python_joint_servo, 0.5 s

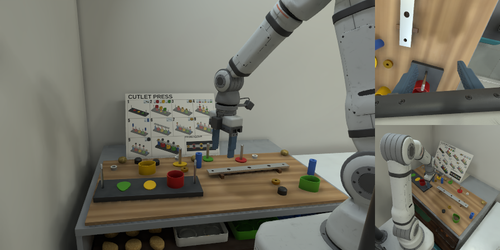R joints -26 13 123 0 43 99, 431 183 158, 1 1 -100, -96 -29 -1, 69. Torso joints 511. Base. Camera -292 488 469, 93 -24 -29, -24 -97 3
arm.servo_j([-0.454, 0.229, 2.148, 0.008, 0.752, 1.725])
arm.gripper.move(0.069)
torso.move(0.511)
base.move(0.000, 0.000, 0.000)

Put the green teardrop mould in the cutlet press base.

arm.servo_j([-0.116, 0.145, 2.353, 0.003, 0.638, 1.682])
